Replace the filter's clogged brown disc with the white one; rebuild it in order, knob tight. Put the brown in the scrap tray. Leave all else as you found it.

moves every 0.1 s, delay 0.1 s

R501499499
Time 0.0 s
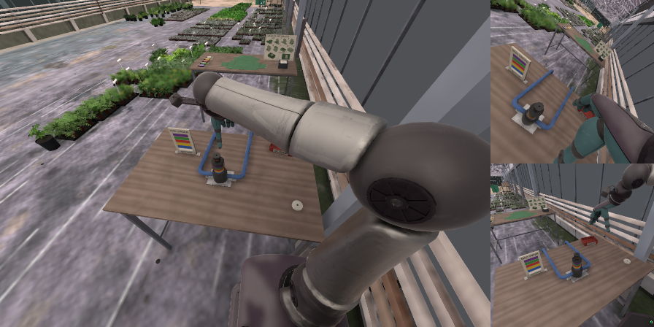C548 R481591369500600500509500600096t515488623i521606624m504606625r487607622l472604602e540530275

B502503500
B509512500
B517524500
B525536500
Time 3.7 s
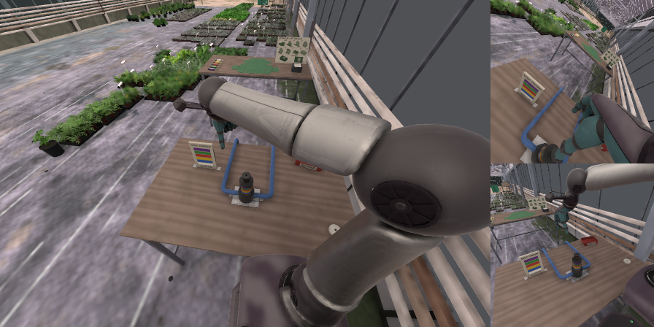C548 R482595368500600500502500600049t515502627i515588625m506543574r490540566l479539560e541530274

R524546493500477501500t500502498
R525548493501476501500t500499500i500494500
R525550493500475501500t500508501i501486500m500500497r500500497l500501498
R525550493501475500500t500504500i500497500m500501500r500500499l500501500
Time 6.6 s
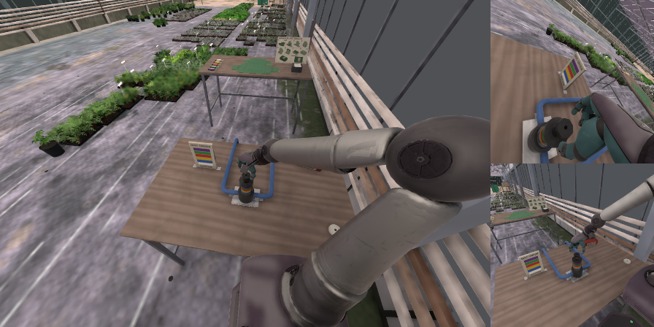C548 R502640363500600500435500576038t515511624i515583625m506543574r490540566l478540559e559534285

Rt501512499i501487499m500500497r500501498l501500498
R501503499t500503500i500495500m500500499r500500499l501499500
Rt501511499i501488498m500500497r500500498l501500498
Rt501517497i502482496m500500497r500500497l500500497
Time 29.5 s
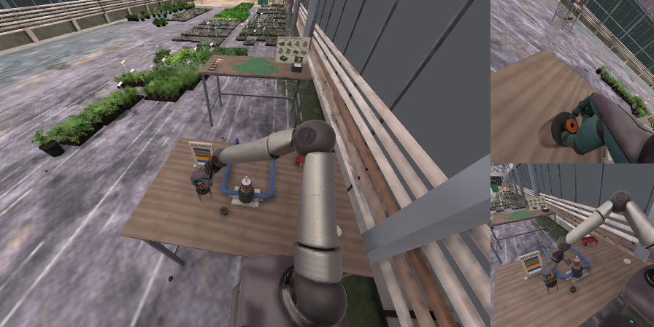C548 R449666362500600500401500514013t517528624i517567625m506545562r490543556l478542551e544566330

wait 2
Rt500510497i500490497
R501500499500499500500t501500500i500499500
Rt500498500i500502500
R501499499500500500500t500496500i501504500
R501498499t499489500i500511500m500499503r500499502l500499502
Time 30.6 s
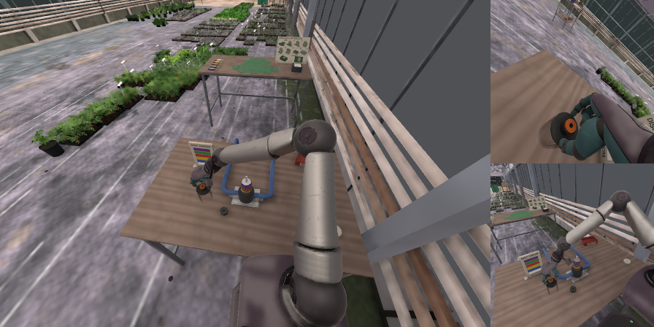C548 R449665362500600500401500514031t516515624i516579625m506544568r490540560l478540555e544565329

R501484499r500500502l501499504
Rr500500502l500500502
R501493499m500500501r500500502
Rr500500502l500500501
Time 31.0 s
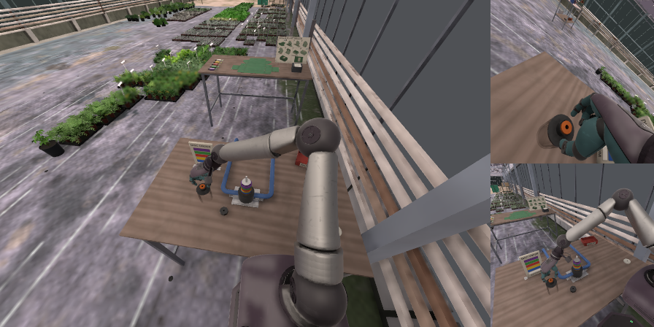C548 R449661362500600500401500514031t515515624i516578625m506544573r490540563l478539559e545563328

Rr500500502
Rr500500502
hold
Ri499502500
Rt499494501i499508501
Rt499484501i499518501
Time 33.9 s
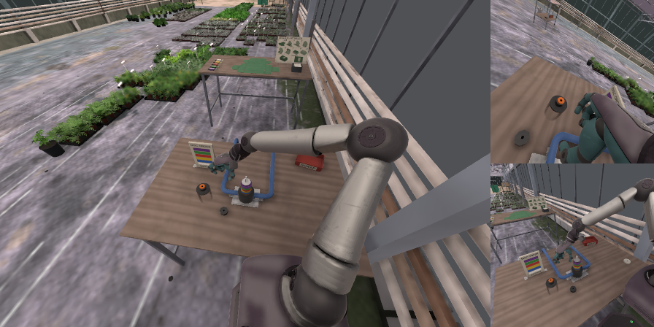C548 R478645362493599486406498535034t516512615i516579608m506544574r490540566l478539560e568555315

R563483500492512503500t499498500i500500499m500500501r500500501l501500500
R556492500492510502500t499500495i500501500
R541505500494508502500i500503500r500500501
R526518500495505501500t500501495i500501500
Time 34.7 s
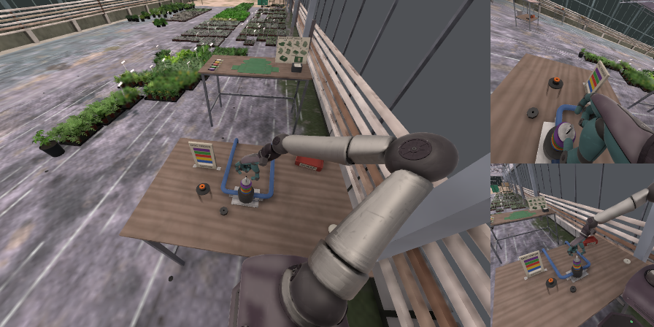C548 R502650363486596476413500549031t515515608i516579608m506544575r490540566l479539560e585557306

R501529498
R500521498
R500512499
hold
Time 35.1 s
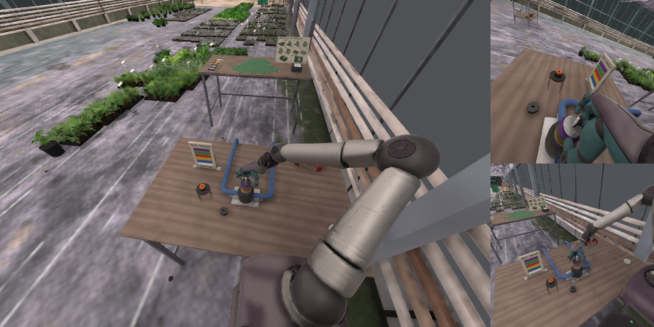C548 R502659362486596476413500550031t515515608i516579608m506544575r490540566l479539560e586562310

hold
R501500499t501504498i501494499
Rt502511498i502488499
Ri501489500
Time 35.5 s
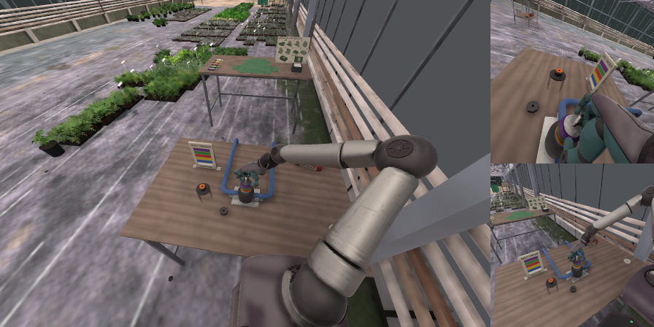C548 R502660362486596476413500550027t516517607i516576608m506544575r490540566l479539560e586563311

Rt500501500i500500499m500500499r500500499
Rt500501499i500500498m500500498r500500498l500500498
Rt500504498i501497497m500500497r500500497
Rm500500497r500500497l500500497
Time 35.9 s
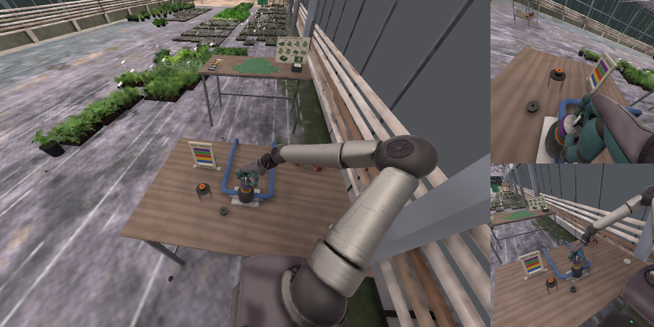C548 R502660362486596476413500550022t516521607i517573607m506544574r490540566l479539559e586563311

Rt500506499i500494499m500500497r500500497
Ri500494499m500500497r500500497l501500498
Rm500500497r500500497l501501498
Rt501506499i501494499m500500497r500500497l501501498
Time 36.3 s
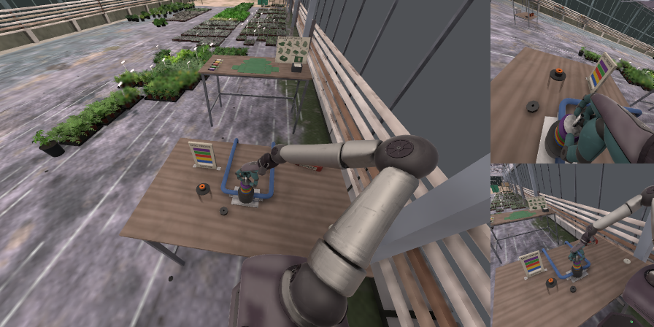C548 R502660362486596476413500550021t516522606i517572607m506544569r490540561l479539556e586563311

Rm500500497r500500497l500500498
Rm500500497l500500498
R500496499m500500497r500501498l500500498
R500488499
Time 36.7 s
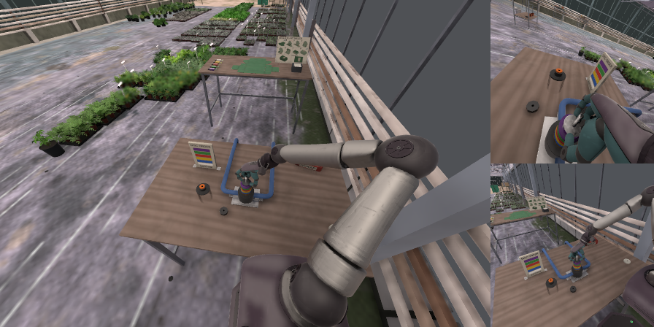C548 R502660362486596476413500550021t517522606i517571607m506544566r491540558l479540553e586563311

R500475499m500501498r499501498l500501499
R500461499
R501456499
R504458499500501500500m500500499r500502499l500501499
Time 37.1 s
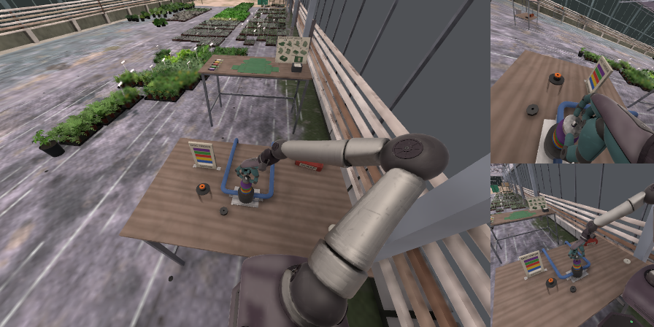C548 R502652362486596476413500550021t517522607i517571608m506545563r490541557l479541552e585559308

R513470499500503500500
R526484498500506500500
R541501497500508500500
R552515497500511500500
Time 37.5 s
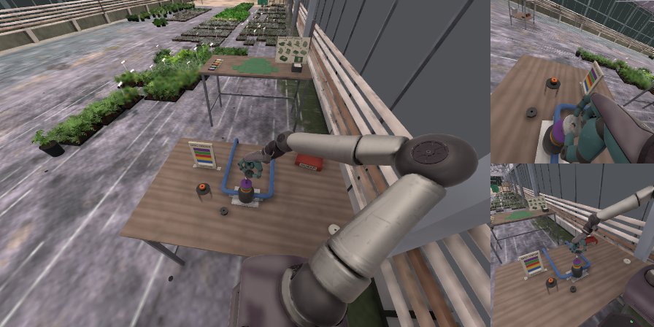C548 R506644362486596477415500553021t517522607i517571608m506545562r490543556l478542551e586554301

R559527497499512500500
R561534496499513500500
R561539496500514500500
R560542496500514500500
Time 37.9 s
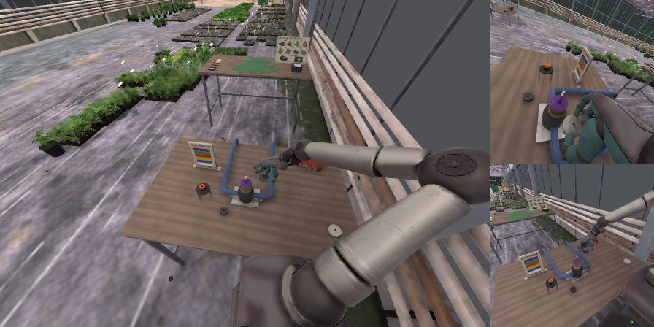C548 R524652362482596478423500564021t517522607i517571608m506545562r490543556l478542551e593556294

R557545496500514500500
R555548496500513500500
R551551496500514499500
R548554497500514499500
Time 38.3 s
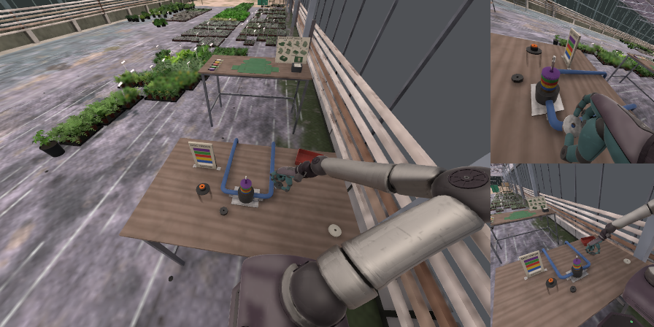C548 R542667361479596481434500575021t517522607i517571608m506545562r490543556l478542551e603563289

R540555497500513499500
R530552497500512499500
R519544497500509499500
R509533498
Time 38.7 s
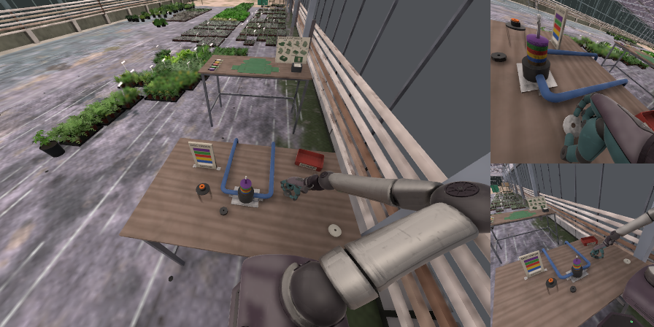C548 R555684360477596484445500584021t517522607i517571608m506545562r490543556l478542551e611574289

R503523499
R500515499501501500500
R500510499t500507498
hold
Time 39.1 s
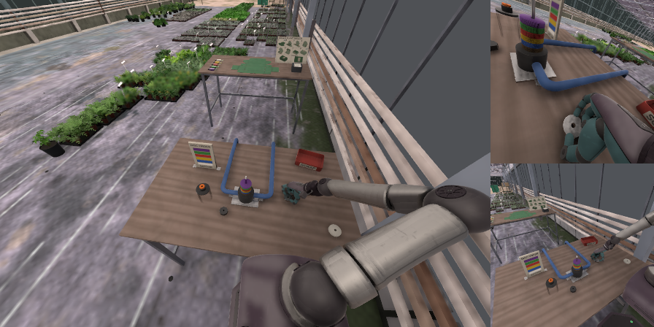C548 R556692360476596485448500586021t517522607i517571608m506545562r490543556l478542551e614580290

hold
hold
hold
hold
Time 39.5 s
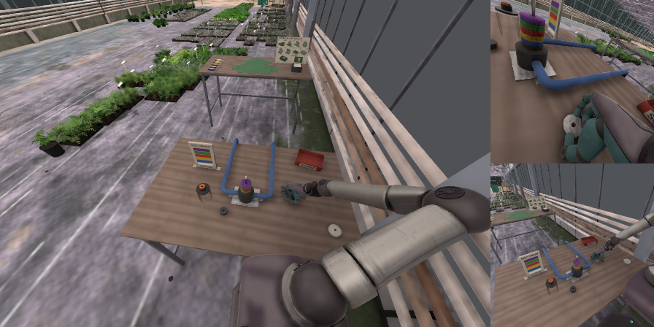C548 R557693360476596486448500586021t517522606i517572608m506545562r490543556l478542551e614581291

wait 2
R499501499500499500500t499503499i500497499
Rt500500501i500499500
Rt500498500i500502500
R500500499t499496500i500504500
R500498499500501500500t498493501i499507500m500499503r500499502l500499501
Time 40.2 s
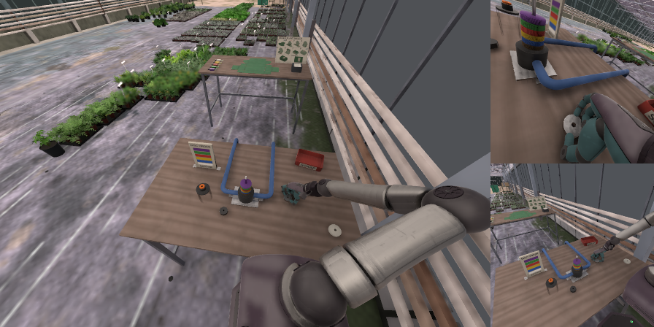C548 R556693360477596485448500585022t517522606i517572608m506545562r490543556l478542551e614582291

R500496499m500498507r500497503l501497503
R499491499m500499509r500498506l500499504
R499486499i500501500m500499507r500499504l500499503
R499481500m500500505r500500503l500501504
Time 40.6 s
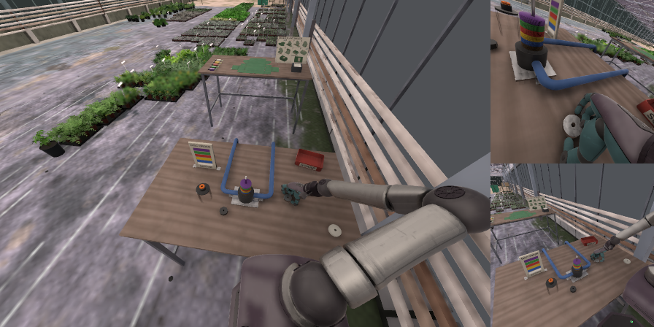C548 R557692360476596485449501586031t515515607i516579608m507543569r490540559l478540554e614581291

R500480500r500500502l501499504
R500485499r500500502l501499504
Rr500500502
Rr500500502
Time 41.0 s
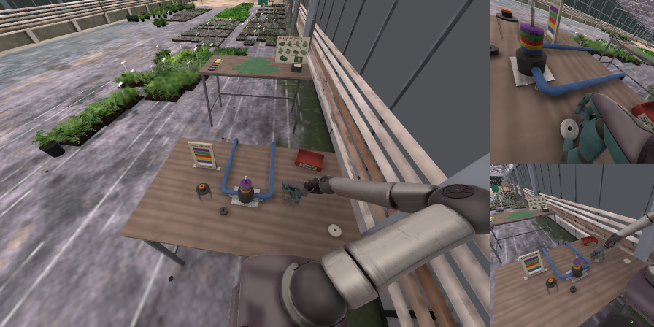C548 R557687360477596486449500586031t515515607i516579608m506543574r490540563l479540558e613576289

Rr500500502
Rr500500502
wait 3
R498500500
hold
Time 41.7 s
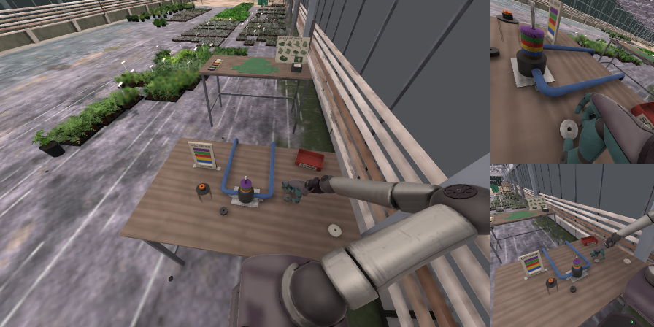C548 R557686360477596485449500586031t515515607i516579608m506543574r490540566l479539559e612576288

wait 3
Rt501500501i500501502
Rt502496508i499506510
R500499499t503487514i498516515
Rt500479514i499520513
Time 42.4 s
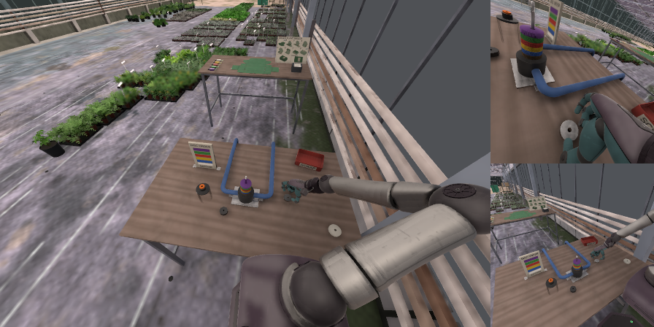C548 R556686361477596485449500586033t516514610i516581612m506543574r490540566l479539559e612576289

Rt498478507i501515506
Rt501485502
Rt500494500i501504499
Rt499498500
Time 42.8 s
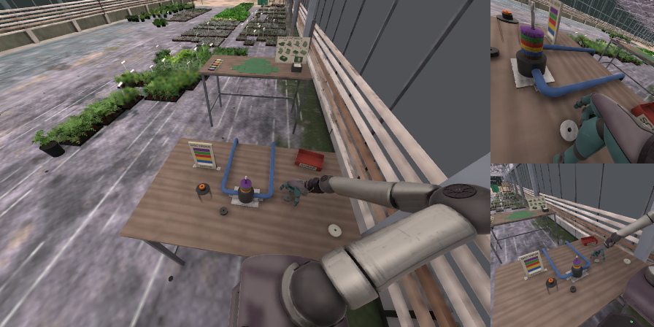C548 R556686360477596485449500586068t516490623i515602624m506543574r490540566l479539559e612576289

hold
hold
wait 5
R498491499501498500500t500505501i500490502
R497481499501496500500t500512501i500481502
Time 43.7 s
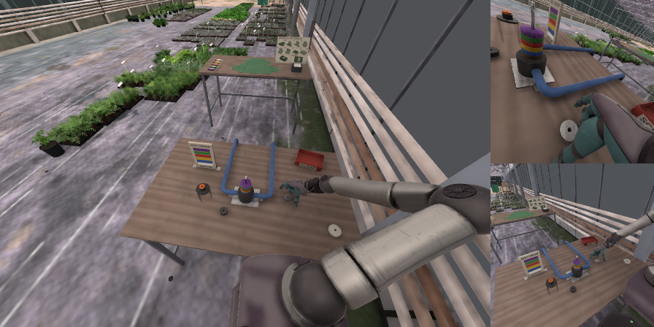C548 R556686360477596485449500586071t515488623i515605623m506543574r490540566l479539559e612576289

R491464500500493500500t500512501
R483451500500491500500t499513500i499494500
R472442501500488500500t500502500i500499500
R463440501500487500500t500506500i500493500r500500499l500500499
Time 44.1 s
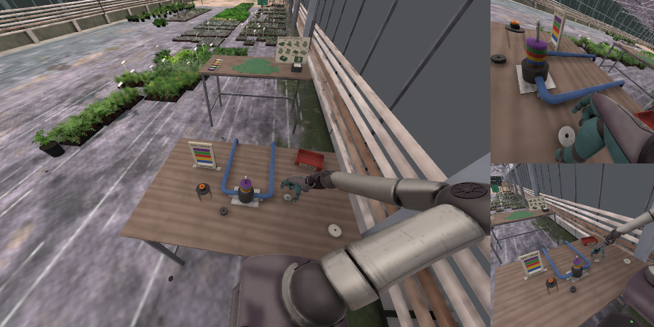C548 R555679361477596485445500583051t516500624i515587625m506543574r490540566l479539559e610570287

R455442501500486500500i500498500r499500500l500500501
R449445502500486500500t500507500i500495500l500501500
R443449502500486500500t500502500i500502500r500500501l500500501
R439453502500486501500
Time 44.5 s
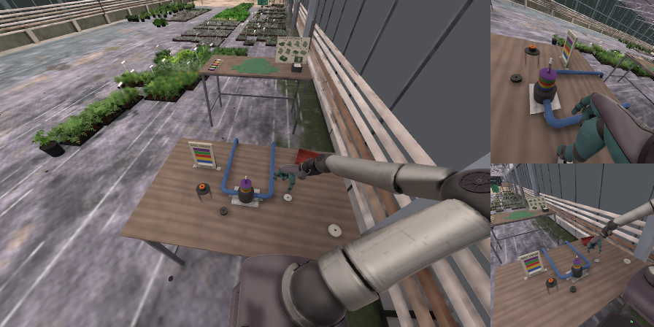C548 R542659362480596482432500573042t515507624i515584625m506543574r490540566l479539560e601559286

R436458502500486501500
R434463502500486501500e474490523
R434470502500486500500e474495528
R436479502500487500500e474499530
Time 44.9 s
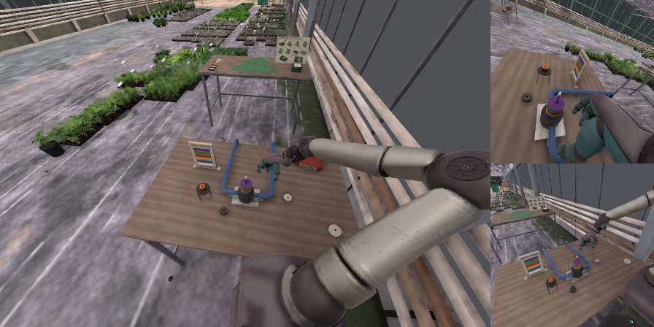C548 R522644363483596479421500562042t515508624i515585625m506543574r490540566l479539560e592553292

R448493501500489500500
R462508501500492500500
R479526499
R490539499
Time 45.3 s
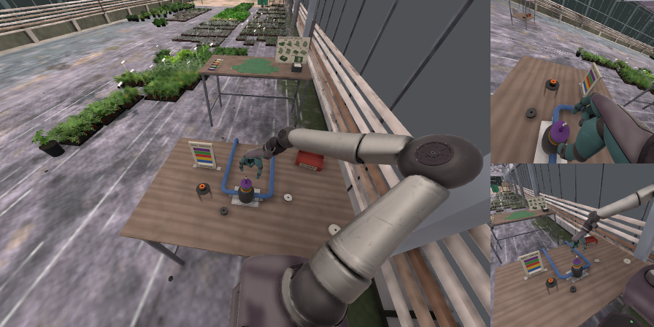C548 R504640363487596476414501551042t515507624i515585625m506543574r490540566l479539560e585553301

R497544499500499501500
R500541499
R501532499
R501524498
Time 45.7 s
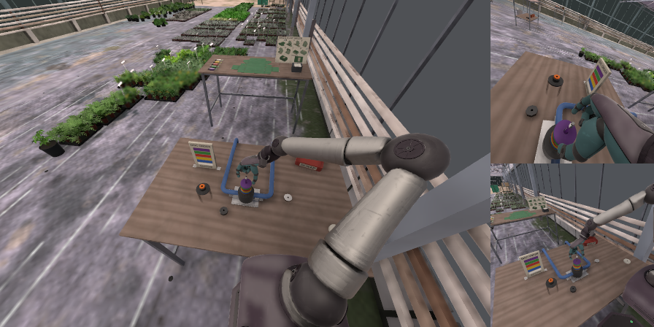C548 R502653363486596476413500549042t515507624i515585625m506543574r490540566l479539560e586560309

R500514498
hold
hold
Rt500505500i500494500
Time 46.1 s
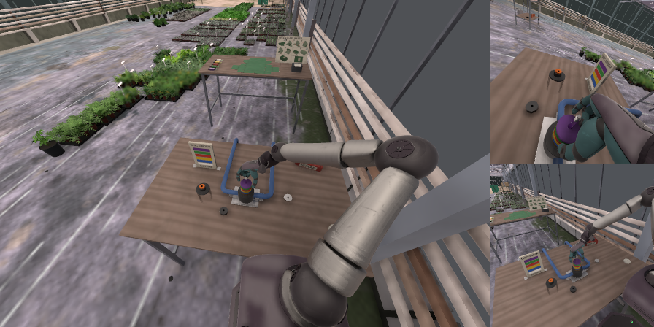C548 R502659363486596476413500549042t515507624i515585625m506543574r490540566l479539560e586563311

Rt500511500i500488500
Rt500511500i500488500
Rt500510500i500495500
Rt500502500i501496500r500500499l500500499
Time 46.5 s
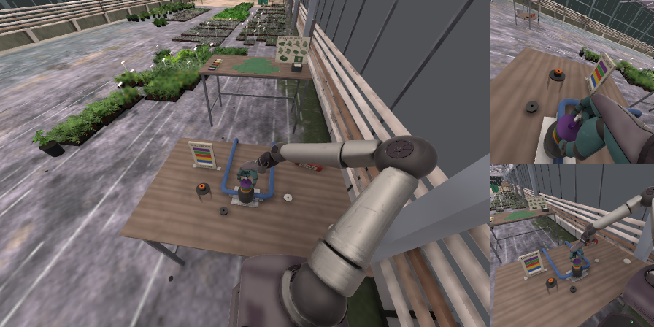C548 R502659363486596476413500549032t515514625i515578626m506543574r490540566l479539560e586563311

Rt500508499i501489498m500500498r500500497l501500498
Rt501514498i502482497m500500497l501500497
Rt501516498m500500497r500500497
Rt501519497i502482497m500500497r500500497l501500497
Rm500500497r500500497
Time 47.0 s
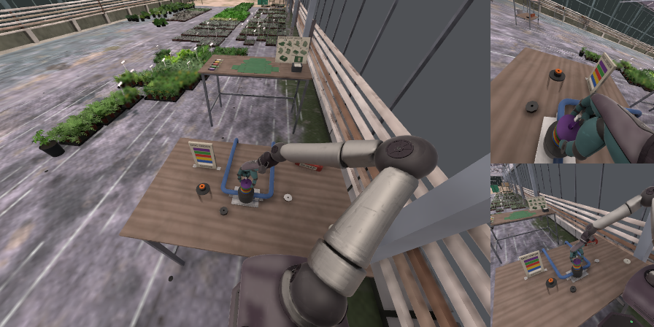C548 R502659363486596476413500549031t515514625i515576625m507543571r490540563l479539557e586563311

Rm500500497r500500497l501500498
Rm500500497r500500497l500500498
hold
Ri502481496m500500497r500501497l500500498
hold
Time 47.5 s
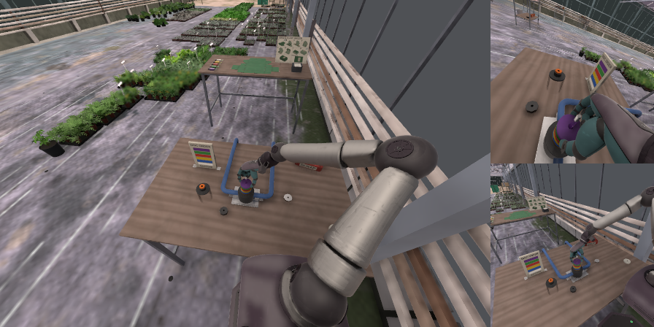C548 R502659363486596476413500549030t515515625i515576626m507543566r490540559l479539554e586563311

R501495499
R501487499m500501498r499501499l500501499
R501474499
R500461499
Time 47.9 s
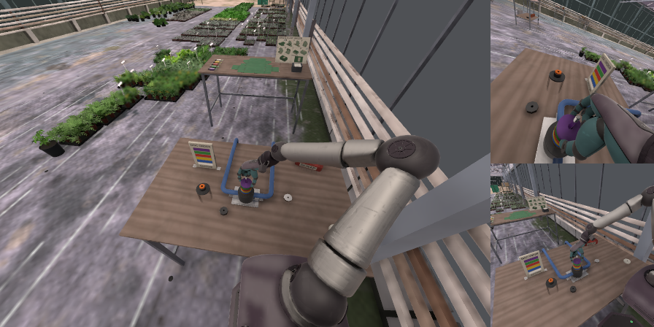C548 R502657363486596476413500549030t515515625i516576625m507544564r490541557l479540552e586563311

R501454499m500501499r500501499l500501499
R501453499500501500500
R509462499500503500500
R519475498500505500500
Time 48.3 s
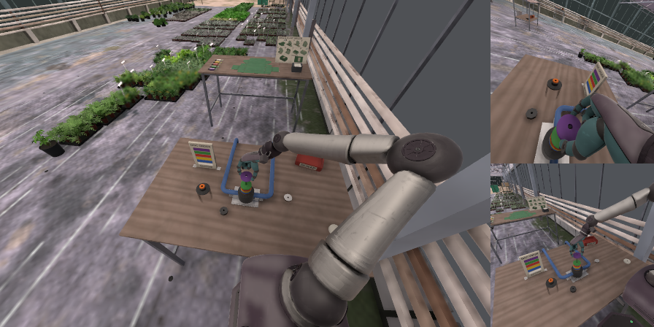C548 R502644363486596476413500549031t515515625i516576625m507545562r490542556l478541551e585556305

R535492497500507500500
R549507497500510500500
R559520497500512500500
R563530496500514500500
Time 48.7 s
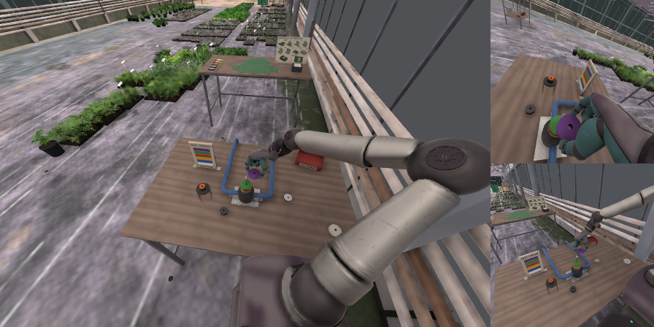C548 R513641363484596478418500557031t515515625i516576625m507545562r490542556l478541551e588553297

R564536496500514500500
R562540496500514500500
R560544496500514500500
R558547496500514499500
